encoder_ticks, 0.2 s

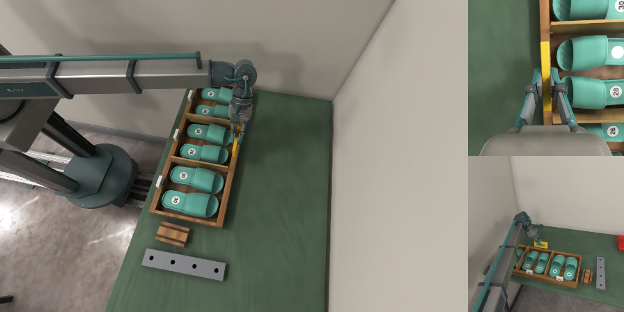R joints -11 91 197 199 -30 -97 100, 887 51 95, -1 -51 -86, -100 1 0, 11. Torso joints 588. Base. Camera 952 -342 810, -8 41 -91, 98 19 0
1919,3081,197,199,1701,946,3185,11,588,0,0,2048

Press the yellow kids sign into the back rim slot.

1921,3076,197,199,1707,951,3193,0,588,0,0,2048
